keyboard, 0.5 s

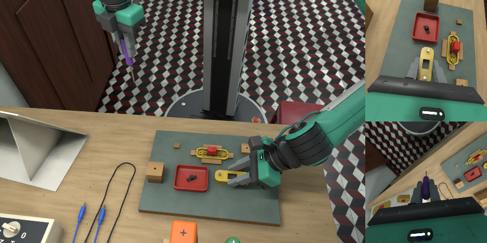R -157 437 604, 0 100 1, 83 1 -55, 16. L 100 660 371, -66 74 8, 12 0 99, 31. Camera 700, -3 77 64, 100 4 0

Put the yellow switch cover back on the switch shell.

R> x16 L> a12 r37 w20 x10
